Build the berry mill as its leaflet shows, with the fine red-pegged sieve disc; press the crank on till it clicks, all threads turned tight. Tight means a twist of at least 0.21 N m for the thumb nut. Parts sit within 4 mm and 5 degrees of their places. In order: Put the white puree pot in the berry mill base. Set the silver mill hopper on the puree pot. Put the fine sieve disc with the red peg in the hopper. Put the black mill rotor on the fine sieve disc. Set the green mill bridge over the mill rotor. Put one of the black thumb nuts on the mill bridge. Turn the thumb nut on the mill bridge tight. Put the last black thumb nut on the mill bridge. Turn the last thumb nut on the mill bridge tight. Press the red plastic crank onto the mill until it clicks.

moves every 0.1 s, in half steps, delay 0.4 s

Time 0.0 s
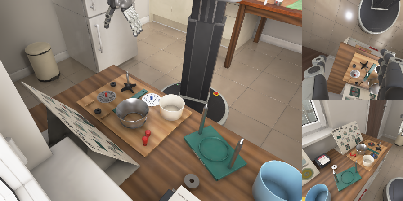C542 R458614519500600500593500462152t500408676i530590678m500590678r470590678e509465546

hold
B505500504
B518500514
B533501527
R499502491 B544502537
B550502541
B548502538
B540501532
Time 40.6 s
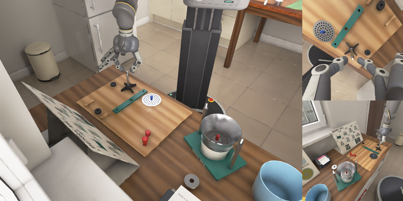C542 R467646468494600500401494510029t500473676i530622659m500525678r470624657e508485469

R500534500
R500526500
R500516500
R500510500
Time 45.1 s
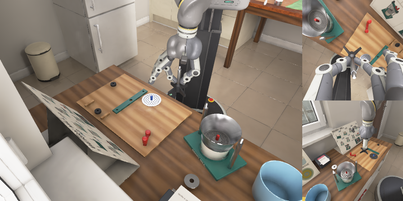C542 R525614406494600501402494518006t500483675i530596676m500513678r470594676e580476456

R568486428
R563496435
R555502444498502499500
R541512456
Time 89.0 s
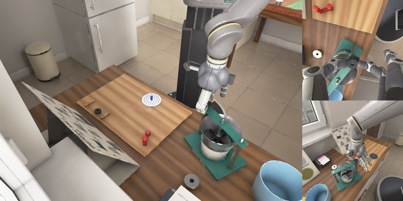C542 R547632393500600500555500583024t500475657i530598675m500522660r470595676e610510447

hold
hold
R500500500500496500500t500504499m500493497
R501498498500490500500t500501500m500498500
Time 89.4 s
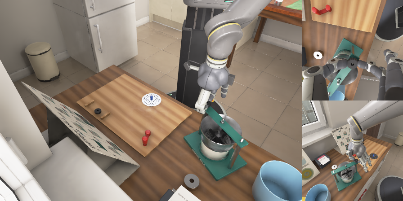C542 R547632393500600500556500583024t500475657i530598675m500522660r470595676e610510447

R501498498502482501500t500499500m500501500
R500500500502470501500t500497500m500502500
R498500499500442500500t500496499m500503499
R497500501500414500500m500503499
R497500501500402500500t500498500
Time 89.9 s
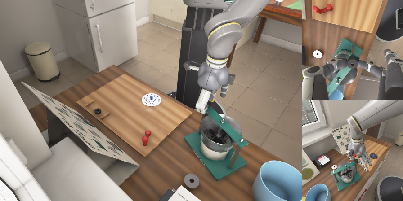C542 R547632392500600500550500587026t500474658i530598675m500524661r470595676e609509447

R500500500500402500500i500503498m500502500r500504498
R500500500500404500500i500514491m500501500r500516491
R500500500500404500500i500516490r500517491
R500498500500402500500i500516489r500516490
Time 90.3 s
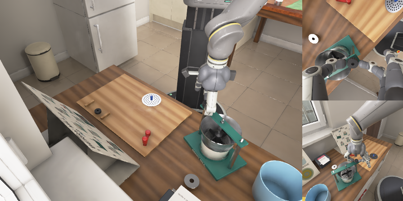C542 R547632392500600500494500600033t500471657i530598675m500527660r470595676e603502446

R500498500500402500500i500514490r500515489
R499500502500404500500i500511492e461474501
R499500502500404500500i500507494r500509493
R500500500500404500500r500505496
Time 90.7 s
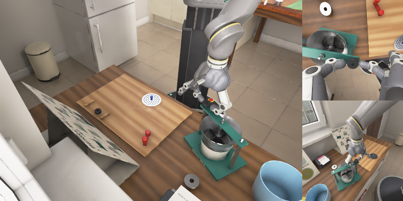C542 R547632392500600500426500568034t500470658i530613666m500528660r470612667e594495446

R500498500501404498500i500503497
R500498500501404498500
R497500501500402500500
R499500502500404500500
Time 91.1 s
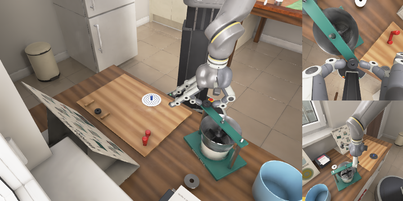C542 R547632392500600500401500489034t500470658i530620661m500528660r470624657e584489447

R500500500500404500500i500504496
R500500500500404500500
R500500500500410500500
R500500500500446500500
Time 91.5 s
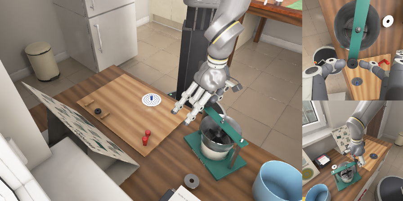C542 R547632393500600500428500430034t500470658i530622659m500528660r470624658e574485447

R500498500500484500500i500503498
hold
R499500502
Rt500504500m500496500
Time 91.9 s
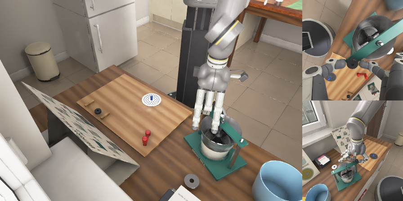C542 R547632392500600499483499401034t500470658i530622659m500528660r470624658e565483448

R499500502500504500500t500505500m500495500
R500500500500506500500m500495500
R500500500500506500500t500504500m500499500
R500502500500508500500t500499500m500497499
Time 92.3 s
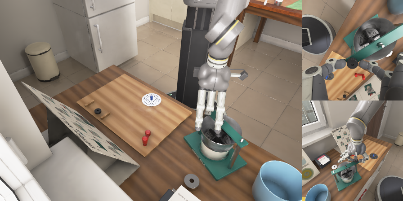C542 R547632392500600499482499402031t500471658i530624657m500526660r470624658e565483448

R500502500500520500500t500502498i500495505m500493496r500497502
R500500500500536500500t500504497i500493506m500488494r500493506
R500500500501560498500t500506497i500493506r500490508e534508496
R499500502500584500500t500506498i500492506m500489496r500492506
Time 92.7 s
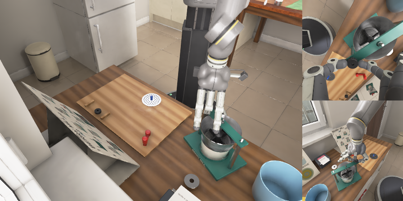C542 R547632393500600499475499403028t500473658i530624657m500524660r470624658e566483448

R501500503500594500500i500492506m500489496r500494504
R501498503500596500500t500506498i500492506
R500500500500596500500i500492505r500500499
R500500500500596500500i500492505r500502498
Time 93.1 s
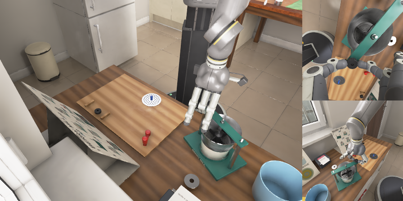C542 R546632392500600500437500422025t500474657i530617663m500522659r470612668e573485447

R502498501500596500500t500506497i500492505
R501500503500594500500i500492504
R502500501500594500500
R500500500499594502500
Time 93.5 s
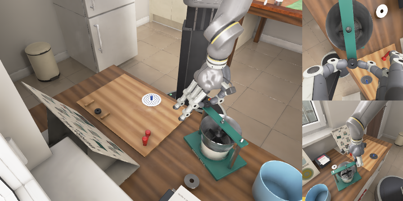C542 R546632392500600500401500486025t500474657i530607670m500522660r470603673e583488446

R500500500499596502500i500495502
R500498500500596500500
R500500500500594500500
R500500500500594500500
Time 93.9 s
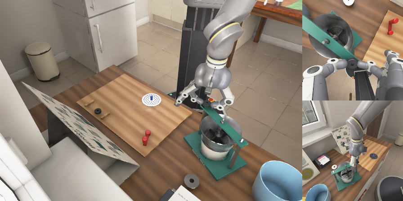C542 R546632393500600500423500564024t500474657i530599674m500522660r470602674e592494446

R500498500500596500500
R500500500500596500500
R500500500500594500500
R500498500500588500500e535540503
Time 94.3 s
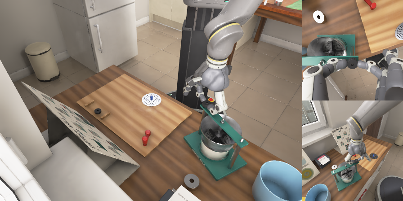C542 R547632393500600500478500598025t500474657i530595676m500522660r470602674e601501446

R500498500500554500500
R500500500499518502500
hold
R500498500
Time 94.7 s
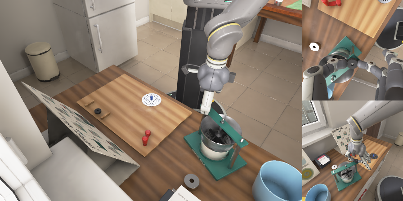C542 R547632393500600500552500585024t500474657i530595676m500522660r470602674e609509447

hold
hold
R500498500500496500500t500503499m500494498r500503498
R500498500500492500500t500501500m500499500r500501500
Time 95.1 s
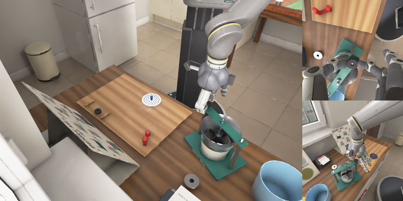C542 R547632393500600500555500583025t500474657i530595676m500522660r470602674e611510447

R500500500500484500500t500498500m500501500
R500500500500472500500t500497500m500502500
R500500500500444500500t500496499m500503499
R500500500500416500500i500502499m500503500
R498500499500404500500t500499500i500505497r500504498
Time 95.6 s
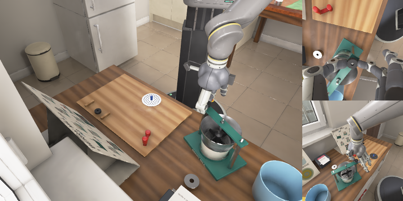C542 R547632393500600500551500586026t500474658i530595676m500523660r470602674e610510447

R497498501500402500500i500515492r500512492
R500498500500402500500i500520488m500501500
R500500500500404500500i500519488r500514489
R500500500500404500500i500515489
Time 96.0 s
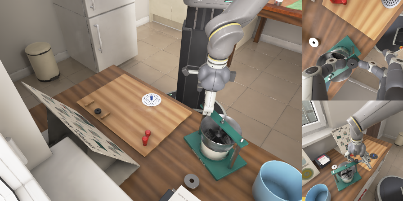C542 R547632392500600500503500600033t500470657i530596676m500526660r470603674e604503446

R500500500500402500500r500509493
R499498502500402500500i500506495r500509492
R499498502500404500500r500509492
R500500500500404500500r500505496
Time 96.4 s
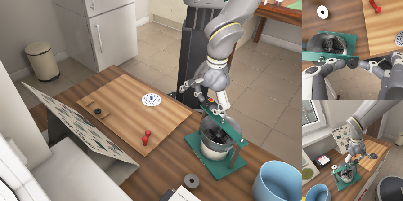C542 R547632392500600500427500568034t500470658i530618662m500527660r470615665e594495446

R500500500502404501500r500505496
R500498500502404501500r500504496
R499500502500404500500r500502498
R500500500501404498500r500502498e458486502
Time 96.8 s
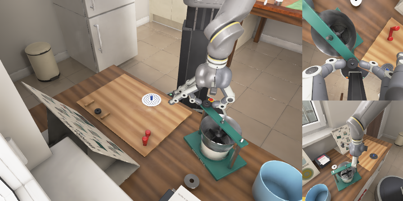C542 R547632393500600500400500498034t500470658i530624657m500528660r470621660e584489446

R499500502501404498500r500504496
R500500500500404500500
R500498500500410500500
R500500500500446500500
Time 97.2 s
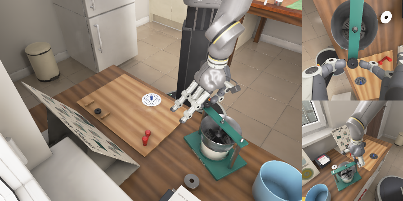C542 R547632393500600500422499437034t500470658i530624657m500528660r470622659e574485447

R500500500500484500500
hold
hold
R500500500500504500500t500504500m500496500r500502498
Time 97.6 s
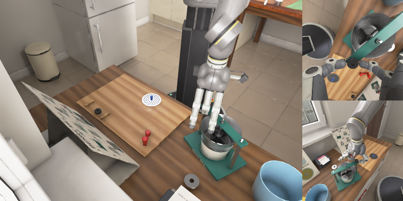C542 R547632392500600500480500402034t500470658i530624657m500528660r470622659e566483448

R500500500500506500500t500505500m500495500
R502500501500508500500m500495500
R500500500500510500500t500503500m500495500r500503497
R500500500500520500500t500499500m500497499
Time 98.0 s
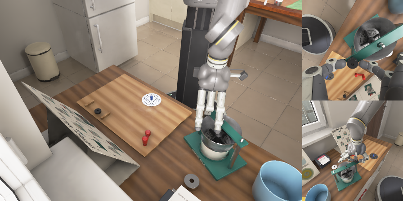C542 R547632393500600500482500402034t500470658i530624657m500528660r470622659e566483448

R500500500500534500500t500502498i500495504m500493496r500500499
R500500500500560500500t500505497i500493506m500489494r500497503
R499500502500584500500t500506497i500492506r500494505
R501500503500594500500t500507497i500492506m500488495r500493505
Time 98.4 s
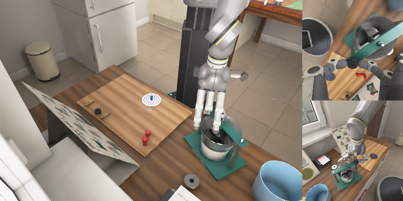C542 R547632392500600500472500404026t500474658i530624657m500523661r470621660e568483448

R501498503500596500500i500492506r500493505
R502498501500596500500t500506498i500492505r500494504e550516499
R502500501500594500500i500492505r500494504
R502498501500594500500i500492505r500494504
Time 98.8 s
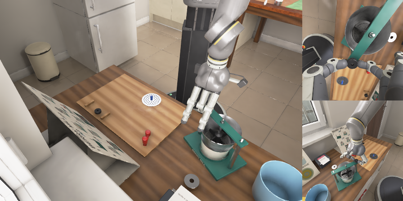C542 R547632392500600500424500435024t500475657i530616664m500522660r470615665e575485447

R502498501500596500500i500492505r500495503
R502498501499596502500i500492505
R502500501499594502500i500492504r500498501
R502500501500594500500i500494503r500498501
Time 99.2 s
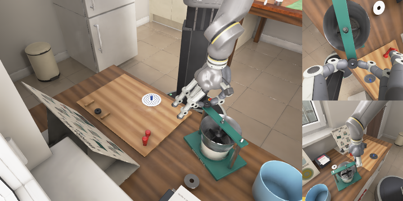C542 R547632392500600501400500504024t500475657i530606670m500522660r470607671e585490446

R502498501500596500500
R502500501499596502500i500497501r500497501e549536502
R502500501499594502500
R502498501500594500500r500497501
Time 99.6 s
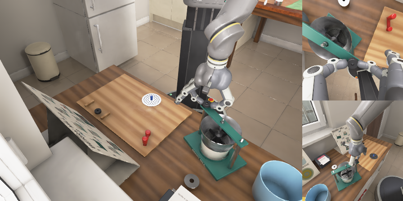C542 R547632392500600500423500564024t500475657i530598675m500523660r470604673e595495446

R500498500500596500500r500496502
R502500501500596500500r500495502
R503500499500588500500
R501498498500554500500
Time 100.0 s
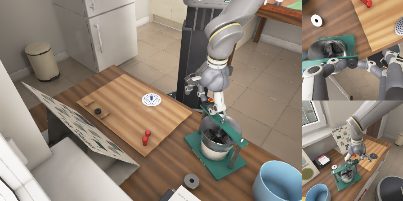C542 R547632393500600500487500599024t500475657i530594676m500522660r470600674e604503446

hold
hold
hold
R500500500500500500500
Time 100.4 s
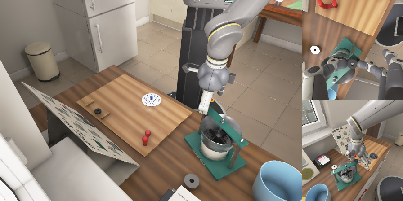C542 R547632393500600500552499585024t500475657i530594676m500522660r470595676e610510447

hold
hold
hold
R500498500500496500500t500504498m500493497
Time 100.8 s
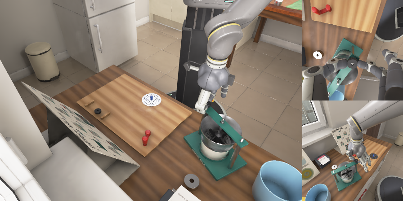C542 R547632393501600500556500583024t500475657i530594676m500522660r470595676e610510447

R500498500500490500500t500501500m500499500
R501498498499482502500t500499500m500501500
R500498500499470502500t500497500m500502500
R500500500500442500500t500496500m500503500
R499500502502414501500
